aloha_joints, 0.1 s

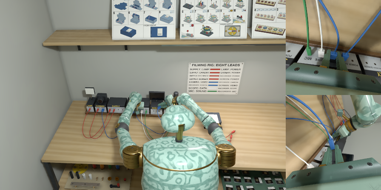R joints 84 9 -49 68 101 -68 79, 687 74 164, 29 83 -48, 16 45 88, 11. L joints 89 21 -49 53 79 -102 46, 759 253 60, 38 1 -92, 10 99 5, 19. Torso joints 186. Base. Camera -759 127 1262, 82 4 -57, 2 -100 -4
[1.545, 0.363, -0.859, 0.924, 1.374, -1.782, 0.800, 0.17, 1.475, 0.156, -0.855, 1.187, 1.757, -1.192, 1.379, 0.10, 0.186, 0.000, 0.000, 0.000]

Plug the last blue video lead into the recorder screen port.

[1.535, 0.374, -0.858, 0.951, 1.374, -1.784, 0.812, 0.00, 1.475, 0.156, -0.854, 1.186, 1.758, -1.192, 1.379, 0.00, 0.186, 0.000, 0.000, -0.001]
